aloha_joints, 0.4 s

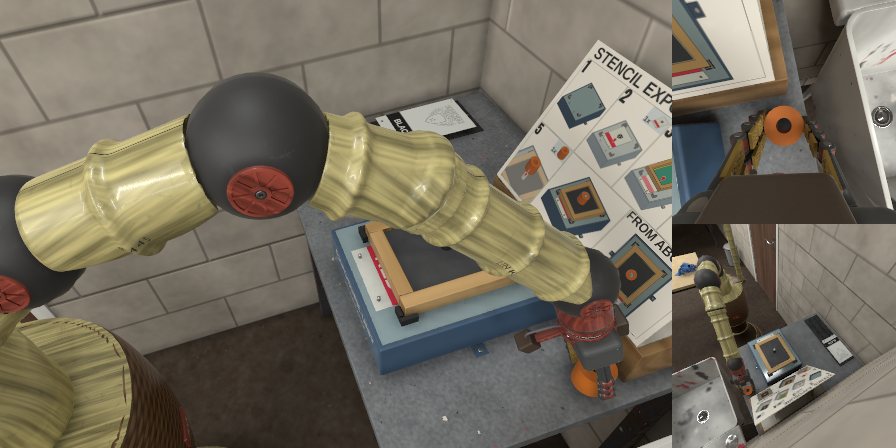R joints 13 53 10 70 0 26 -1, 839 -187 51, 34 -8 -94, -22 -98 0, 54. Torso joints 247. Base. Camera 400 -399 800, 18 66 -73, 93 -35 -9
[0.229, 0.928, 0.182, 1.225, 0.003, 0.445, -0.012, 0.41, 0.247, 0.000, 0.000, 0.000]

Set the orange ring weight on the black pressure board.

[0.230, 0.785, 0.164, 1.293, 0.052, 0.535, -0.119, 0.34, 0.248, 0.000, 0.000, 0.000]
